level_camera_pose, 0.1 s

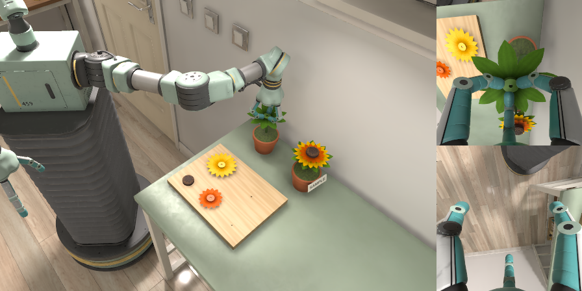R -542 764 517, 0 100 0, 100 0 3, 142, tips 0 -82 147, 71 41 147, -71 41 147. L 172 855 887, 0 100 0, 38 0 92, 21, tips 0 22 132, 15 -9 133, -14 -8 133. Base. Camera 1066, 0 75 66, 100 0 0
R365691379500600500600500503142t500500500i500500500m500500500 L543714472500600500538500592021t500500500i500500500m500500500 B500500500

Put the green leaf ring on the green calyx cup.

R364691379500600500600500503142 L546715479500600500538500592006t500494497i490506493m511504493
